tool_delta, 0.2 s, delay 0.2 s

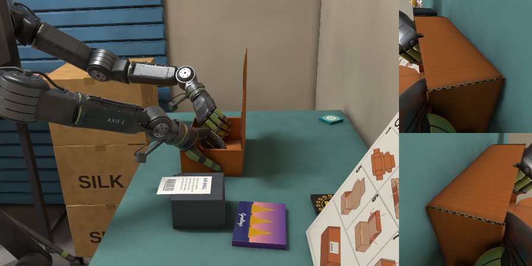R 24 489 964, 72 67 -18, 13 13 98, 4, tips 15 35 123, 21 55 125, 4 54 125, -12 52 121, -28 52 109. L 52 490 1196, 72 69 -9, 18 -6 98, 9, tips 14 -32 124, 21 -55 124, 4 -57 124, -12 -54 121, -27 -57 109. Base. Camera 1297, -2 38 93, 100 5 0

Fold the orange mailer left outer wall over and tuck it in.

R507498507500499499496t503525489i498486493m500490495r500498499l500501500 L497503496503498501535t501516501i500478502m500481502r500480501l500481501 B500500499
